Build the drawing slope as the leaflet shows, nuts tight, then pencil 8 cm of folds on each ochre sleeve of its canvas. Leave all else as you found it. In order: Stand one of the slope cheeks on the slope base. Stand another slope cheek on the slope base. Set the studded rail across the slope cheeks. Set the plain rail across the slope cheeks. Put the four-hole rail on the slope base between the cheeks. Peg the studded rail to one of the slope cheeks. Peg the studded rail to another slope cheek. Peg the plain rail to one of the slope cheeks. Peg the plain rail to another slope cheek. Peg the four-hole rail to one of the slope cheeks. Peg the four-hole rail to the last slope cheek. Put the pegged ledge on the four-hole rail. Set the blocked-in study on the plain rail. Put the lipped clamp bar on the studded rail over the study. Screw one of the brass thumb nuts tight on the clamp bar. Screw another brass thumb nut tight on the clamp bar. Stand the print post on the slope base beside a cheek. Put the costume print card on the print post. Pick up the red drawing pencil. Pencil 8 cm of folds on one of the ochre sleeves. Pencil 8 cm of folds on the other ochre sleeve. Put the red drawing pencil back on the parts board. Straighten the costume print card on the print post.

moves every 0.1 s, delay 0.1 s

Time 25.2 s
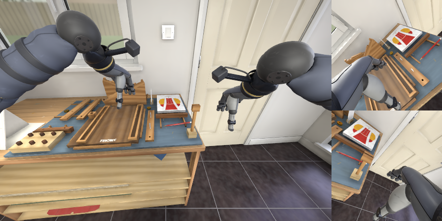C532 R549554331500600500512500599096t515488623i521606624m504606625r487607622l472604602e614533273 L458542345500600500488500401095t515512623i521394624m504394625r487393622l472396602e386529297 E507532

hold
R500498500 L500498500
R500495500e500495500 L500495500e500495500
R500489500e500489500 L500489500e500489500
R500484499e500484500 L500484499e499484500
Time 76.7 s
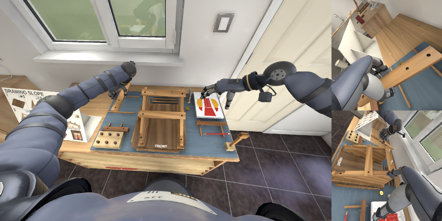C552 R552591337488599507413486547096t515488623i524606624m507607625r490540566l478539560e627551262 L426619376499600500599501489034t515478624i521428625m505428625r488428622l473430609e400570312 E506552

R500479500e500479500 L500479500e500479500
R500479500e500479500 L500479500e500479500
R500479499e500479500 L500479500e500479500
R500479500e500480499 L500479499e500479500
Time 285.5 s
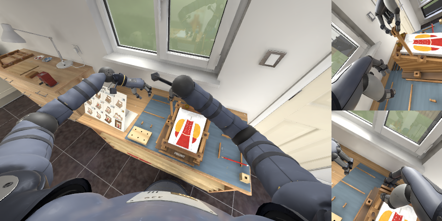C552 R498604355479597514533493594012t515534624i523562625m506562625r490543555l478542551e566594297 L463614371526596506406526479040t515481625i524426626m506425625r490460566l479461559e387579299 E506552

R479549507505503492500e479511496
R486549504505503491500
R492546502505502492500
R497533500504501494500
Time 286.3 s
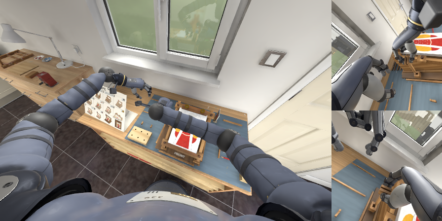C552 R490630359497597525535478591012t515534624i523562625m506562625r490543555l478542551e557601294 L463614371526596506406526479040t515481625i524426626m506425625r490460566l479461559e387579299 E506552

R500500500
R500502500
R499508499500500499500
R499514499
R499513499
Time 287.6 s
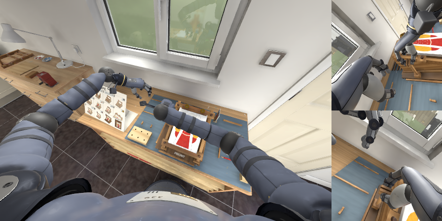C552 R493635360486597520537486592012t515534624i523562625m506562625r490543555l478542551e562602291 L463614371526596506406526479040t515481625i524426626m506425625r490460566l479461559e387579299 E506552

R519499508495500512500
R518499508496500511500
R515500506497500509500
R509503503498500506500
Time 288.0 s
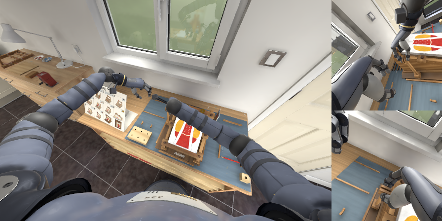C552 R499635363473595515538497592012t515534624i523562625m506562625r490543555l478542551e569603289 L463614371526596506406526479040t515481625i524426626m506425625r490460566l479461559e387579299 E506552

R504504502
R501503501
R500501500
hold
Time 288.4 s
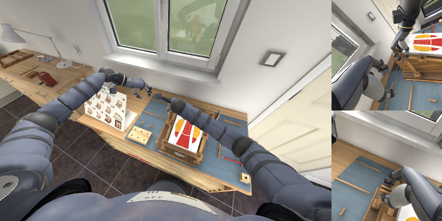C552 R501636364469594513538499592012t515534624i523562625m506562625r490543555l478542551e572604287 L463614371526596506406526479040t515481625i524426626m506425625r490460566l479461559e387579299 E506552

hold
hold
hold
R500506500
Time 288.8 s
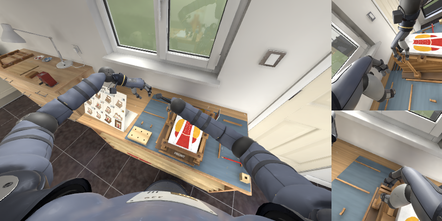C552 R501636364469594513538499592012t515534624i523562625m506562625r490543555l478542551e572604287 L463614371526596506406526479040t515481625i524426626m506425625r490460566l479461559e387579299 E506552

R500512500
R500512499
R500508499e501499500
R500504500e501498501
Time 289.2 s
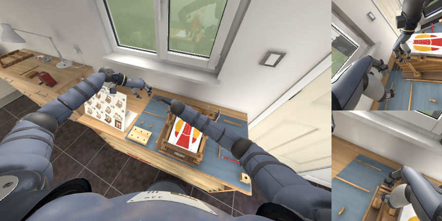C552 R501641363469594513538499592012t515534624i523562625m506562625r490543555l478542551e572605286 L463614371526596506406526479040t515481625i524426626m506425625r490460566l479461559e387579299 E506552

hold
hold
Rt501518494i499490497m499491496
R500500499500499499500t500506498i500497499m500497499
Rt500499500i500501500m500501500
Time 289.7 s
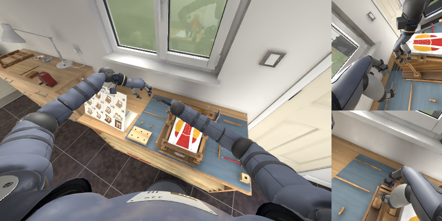C552 R501641363470594513538499593013t515534624i523562625m506562625r490543555l478542551e572604287 L463614371526596506406526479040t515481625i524426626m506425625r490460566l479461559e387579299 E506552

R501500500t500498500i500502500m500502500
R501499500t500497500i500503500m500503500
R500496500t500496500i500504500m500504500
R500487500t500493500i500506500m500506500r500498504l501498504
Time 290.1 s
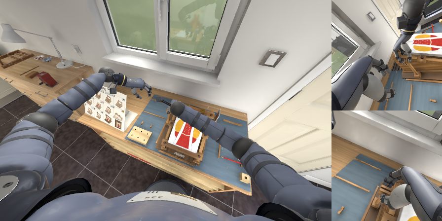C552 R501640363470594513537499593020t515530624i523565625m506565625r490543555l478542551e572604287 L463614371526596506406526479040t515481625i524426626m506425625r490460566l479461559e387579299 E506552

R501479500500499500500i500504500m500504500l500499503
R507474503498492499500r500498507l501498506
R515472505497485498500l500499503
R523475507498481498500r500500502l500500503
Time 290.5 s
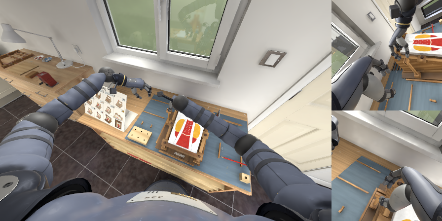C552 R504630364470595508526500596029t515525624i523569625m506569625r490541562l478539556e577599289 L463614371526596506406527479040t515481625i524426626m506425625r490460566l479461559e387579299 E506552

R530480509499481497500r500500502l500500502
R535484510499481497500r500500502e533477500
R538487510500481496500
R540490510501481496500r500500502l501500501
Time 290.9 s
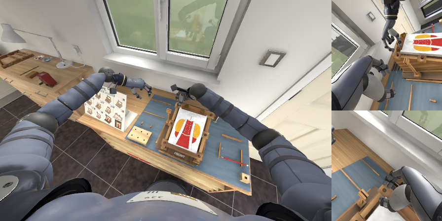C552 R517623367474596499501501600030t515524624i523569625m506569625r490541564l478539558e587592290 L463614371526596506406526479040t515481625i524426626m506425625r490460566l479461559e387579299 E506552

R541492511502482495500l501500501
R544494511503482494500
R545496510504482494500
R545499510505483493500
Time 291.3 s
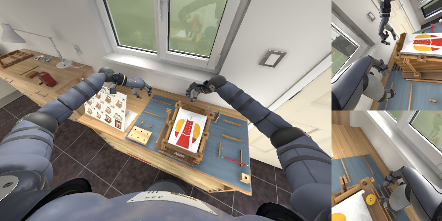C552 R538620372484599497470498595030t515524624i523569625m506569625r490541566l479539559e601583286 L463614371526596506406526479040t515481625i524426626m506425625r490460566l479461559e387579299 E506552

R545502510506484492500
R545506509507484491500
R545509507508485491500
R543513505509486490500
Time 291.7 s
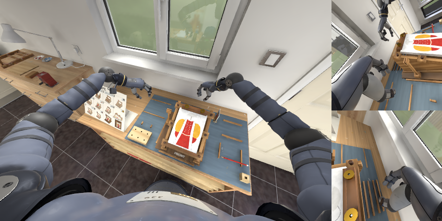C552 R559622377497600505448494585030t515524624i523569625m506569625r490541566l479539559e607580282 L463614371526596506406526479040t515481625i524426626m506425625r490460566l479461559e387579299 E506552

R541516502509486490500
R539518499510486489500e512499486
R537519497511487489500
R534521494510488489500
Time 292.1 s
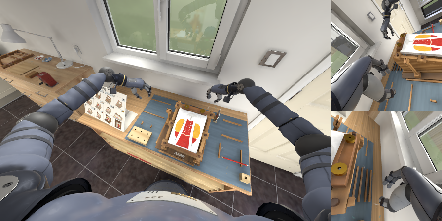C552 R576630377510597520431492572030t515524624i523569625m506569625r490541566l479539559e612580276 L463614371526596506406526479040t515481625i524426626m506425625r490460566l479461559e387579299 E506552

R532521492510488489500
R529522490511489489500
R526524489512489489500
R521527490512489489500
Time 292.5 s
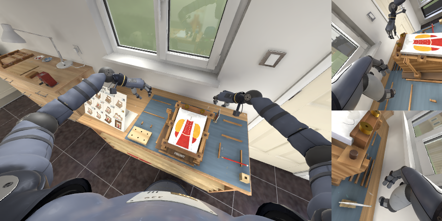C552 R590640374521590538418494557030t515524624i523569625m506569625r490541566l479539559e616583267 L463614371526596506406526479040t515481625i524426626m506425625r490460566l479461559e387579299 E506552

R516530492511489489500
R510532494511488489500
R505530496511489490500
R502519497507494494500
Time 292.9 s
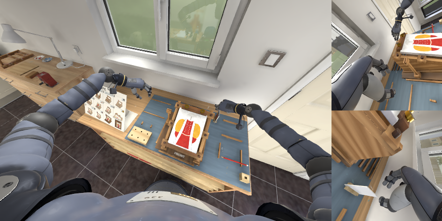C552 R595651372526580555410499544030t515524624i523569625m506569625r490541566l479539559e615588263 L463614371526596506406526479040t515481625i524426626m506425625r490460566l479461559e387579299 E506552

hold
R500500500
hold
R500502500500499500500t500503500i500496500m500496500
R500515500500498500500t500504500
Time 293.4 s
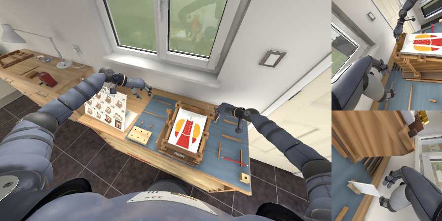C552 R595654372527576559409501541029t515525624i523569625m506569625r490541566l479539559e614591261 L463614371526596506406526479040t515481625i524426626m506425625r490460566l479461559e387579299 E506552

R500528500500498500500i500496500m500495500
R500525500t500503500i500495500m500495500
R500515500t500503500m500495500
R501506500500500500500i500495500m500495500
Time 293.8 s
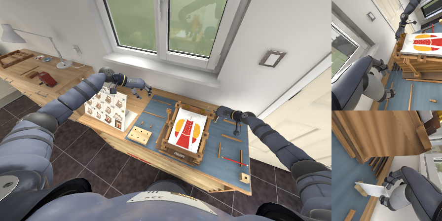C552 R595664372525576559408500539019t515529624i523563625m506563625r490541566l479539559e609597262 L463614371526596506406526479040t515481625i524426626m506425625r490460566l479461559e387579299 E506552

Rt500503500i500495500m500495500
Rt500503500i500495500m500495500
Rt500503500i500495500m500495500
Rt500503500i500495500m500495500
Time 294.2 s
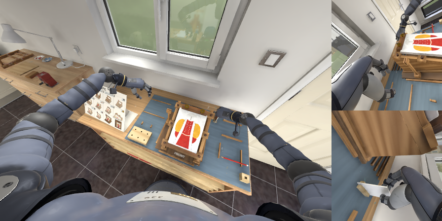C552 R595665372525577559408500539011t515532624i523558625m506557625r490541566l479539559e608597263 L463614371526596506406526479040t515481625i524426626m506425625r490460566l479461559e387579299 E506552

Rt500504500i500495500m500495500
Ri500495500m500496500
R500499500t500504500
R500496500t499500500i500499500m500499500
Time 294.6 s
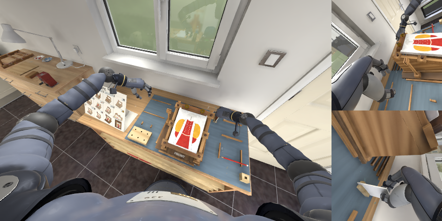C552 R595665372525577559408500539002t515535624i524553626m506552626r490541566l479539559e608597263 L463614371526596506406526479040t515481625i524426626m506425625r490460566l479461559e387579299 E506552

R500492500t501514495i498493497m499493496r500500499l500500499e506493500
R500486500t503528487i496486493m498486492r500500497l500500497e509490500
R499480501500499500500t505537479i495481490m498482488e510488499
R493472502500492498500t505536480r500500497l501501497
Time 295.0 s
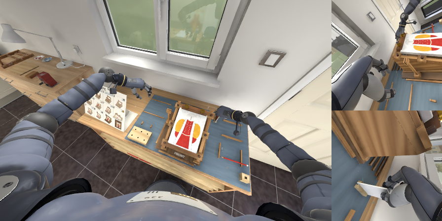C552 R595660372525576559408500539000t515538623i523550625m508550625r490541564l478539558e612593262 L463614371526596506406526479040t515481625i524426626m506425625r490460566l479461559e387579299 E506552

R487465503500485495500m496482489r500500497l501501498
R479463504500482494500t505535481i495481490l501501498
R474464505500482494500r500500497l500500498
R469465505500482494500
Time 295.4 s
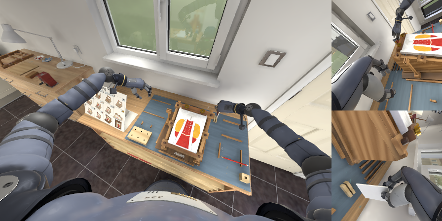C552 R589647373519575563402506521000t515539623i523550625m507550625r490541561l479540555e614588264 L463614371526596506406526479040t515481625i524426626m506425625r490460566l479461559e387579299 E506552

R467465504500482494500i494482491m497481488r500501497l500500498
R465465501500482494500
R464466498500482493500e498485516
R463466494501482493500r500501498l500501498e498485515
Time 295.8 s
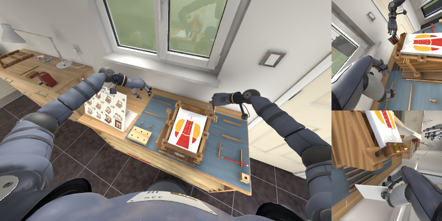C552 R573630375506573568402517491000t515539623i524550625m507550625r490542558l478540553e613581272 L463614371526596506406526479040t515481625i524426626m506425625r490460566l479461559e387579299 E506552

R463466492501482493500e497487514
R462468488501483493500e496488514
R460470485501483494500e494489515
R459473484501482494500e492490516
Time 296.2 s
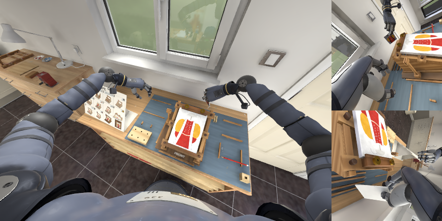C552 R556615370496572569410528466000t515539623i524550625m507550625r490542556l478541551e612576278 L463614371526596506406526479040t515481625i524426626m506425625r490460566l479461559e387579299 E506552

R457477483501482494500e489491518
R456481482501482494500
R455485482501482494500
R454490483501482494500
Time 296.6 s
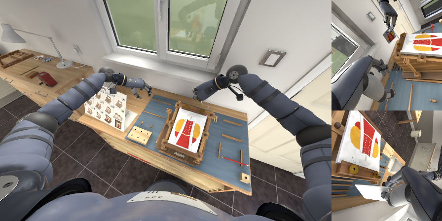C552 R536606363484572568426537444000t515539623i524550625m507550625r490542556l478541551e606573287 L463614371526596506406526479040t515481625i524426626m506425625r490460566l479461559e387579299 E506552

R454494484502481495500
R455499484502481496500
R457504485502482496500
R459510487502482496500
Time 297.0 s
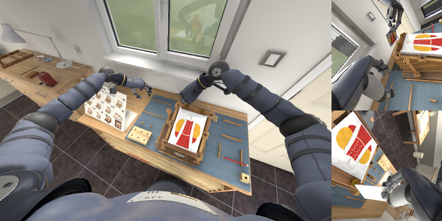C552 R516604356471571564448544427000t515539623i524550625m507550625r490542556l478541551e596573295 L463614371526596506406526479040t515481625i524426626m506425625r490460566l479461559e387579299 E506552

R463516489502481497500
R472524492503482498500e481507508
R483528494503484499500
R493518497501491500500
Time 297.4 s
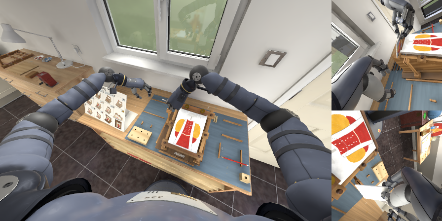C552 R501613351457571557472549418000t515539623i524550625m507550625r490542556l478541551e587576299 L463614371526596506406526479040t515481625i524426626m506425625r490460566l479461559e387579299 E506552

R498506499500497500500
hold
hold
R502508499500499503500
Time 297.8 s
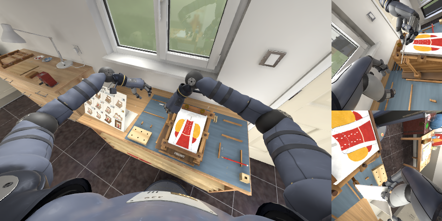C552 R499616351454570554477549416000t515539623i524550625m507550625r490542556l478541551e586577300 L463614371526596506406526479040t515481625i524426626m506425625r490460566l479461559e386579299 E506552

R503516498501498505500
R503515498
R501509500499500501500t506535481i494481490m497480487r500501500
R502502505493500503500
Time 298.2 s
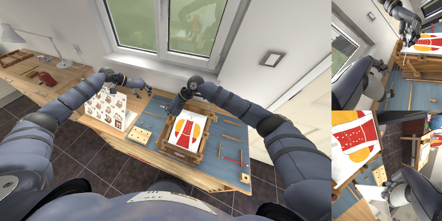C552 R500621350450568554476549416000t515539623i524550625m507550625r490542556l478541551e587581297 L463614371526596506406526479040t515481625i524426626m506425625r490460566l479461559e386579299 E506552

R503497511486500505500
R505495514483500506500
R505495514483500507500
R505496513484500506500
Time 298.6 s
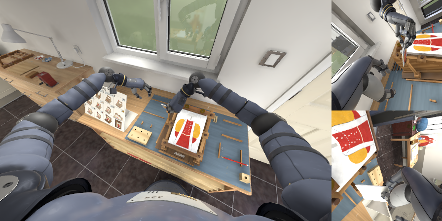C552 R502620354445574539473529408000t515539623i523550625m507550625r490543556l478541551e581580300 L463614371526596506406526479040t515481625i524426626m506425625r490460566l479461559e387579299 E506552

R505498512486500505500
R504499512487500505500
R503500510488500505500
R502500506492501503500
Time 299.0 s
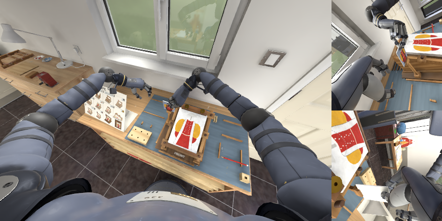C552 R503619359438575523471506404000t515539623i523550625m507550625r490543556l478541551e572578305 L463614371526596506406526479040t515481625i524426626m506425625r490460566l479461559e387579299 E506552

hold
hold
hold
hold
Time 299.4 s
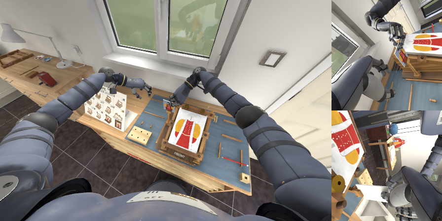C552 R504619360437575520471501404000t515539623i523550625m507550625r490543556l478541551e571578305 L463614371526596506406526479040t515481625i524426626m506425625r490460566l479461559e387579299 E506552

R501502502499500500500
R501505503497499501500
R501506502497499501500
R501506502497500501500
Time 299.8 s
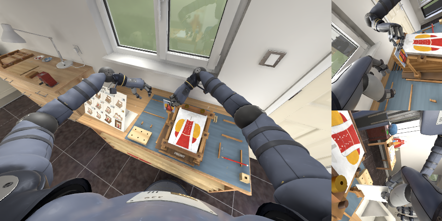C552 R504621360436575517471498404000t515539623i523550625m507550625r490543556l478541551e568578306 L463614371526596506406526479040t515481625i524426626m506425625r490460566l479461559e387579299 E506552

hold
hold
hold
R501500500
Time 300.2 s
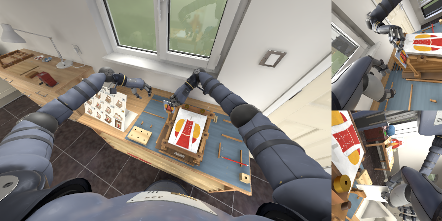C552 R504622361436575516471496404000t515539623i523550625m507550625r490543556l478541551e566578306 L463614371526596506406526479040t515481625i524426626m506425625r490460566l479461559e387579299 E506552

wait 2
Rt502519493i498490496m498490494
R500499499t499500500i500499500m500499500
Rt500499500i500501500m501501500
R500499500t500498500i500503500m503503500
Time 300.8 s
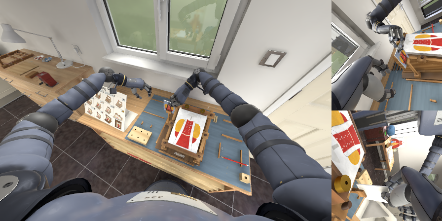C552 R504622361436575516471496404000t515537624i523552626m505550626r490543556l478541551e567578306 L463614371526596506406526479040t515481625i524426626m506425625r490460566l479461559e387579299 E506552

R500498500t500497499i500506500m501504499
R500495500t500493500i500511500m500511499r500499502l500499501
R500488500t500487500i500516500m500517500r500500504l501498505
R501481499499501500500t500491501i500512500m500513501r500499504l500499504
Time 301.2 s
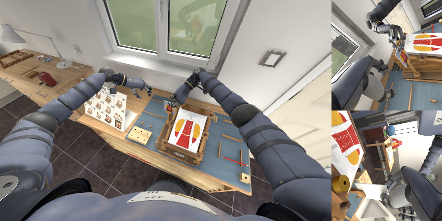C552 R504620361436575516471496404012t515532623i523560626m506558625r490542557l478541551e567577306 L463614371526596506406526479040t515481625i524426626m506425625r490460566l479461559e387579299 E506552

R503481497499508499500r500498506l500499503e522498496
R505485495499515497500m500502500r500498505l500499504e534502490
R509490491498518497500r500499504l501499504
R511494489498518498500i501500500l501500504
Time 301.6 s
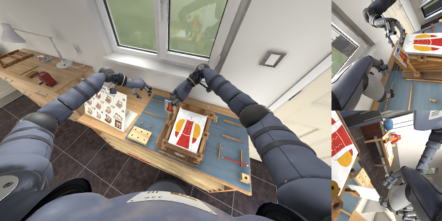C552 R506613360441577524457495410029t515524624i523569626m507569625r490540564l478539557e580578302 L463614371526596506406527479040t515481625i524426626m506425625r490460566l479461559e387579299 E506552

R512498489498518498500r500500502
R512499489497519499500
R513501489497519499500
R514502489497518499500
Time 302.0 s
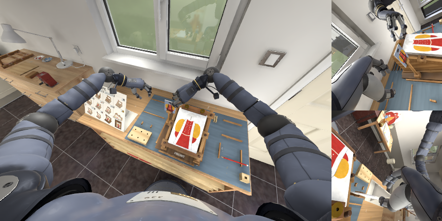C552 R511612356451580535436494424029t515524624i524569626m507569625r490540566l479539560e590580295 L463614371526596506406526479040t515481625i524426626m506425625r490460566l479461559e387579299 E506552

R514503488498518499500
R514503488498518499500e527499478
R514504488497518499500e525497479
R515505488497518500500e523498478
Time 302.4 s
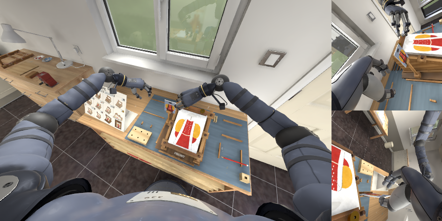C552 R518613351466582545415493448029t515524624i524569626m507569625r490540566l479539560e605581283 L463614371526596506406526479040t515481625i524426626m506425625r490460566l479461559e387579299 E506552

R515506488498518500500
R515506488498519500500
R515506487497519501500
R516507487497518501500
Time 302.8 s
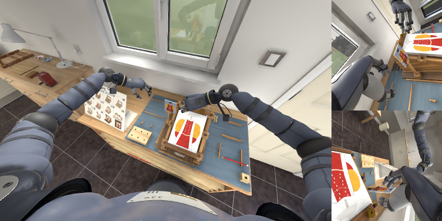C552 R525616345479584550404491474029t515524624i524569626m507569625r490540566l479539560e614580273 L463614371526596506406526479040t515481625i524426626m506425625r490460566l479461559e387579299 E506552

R517508487498518501500
R517508487498519502500
R518509487498519502500
R518510486498518502500
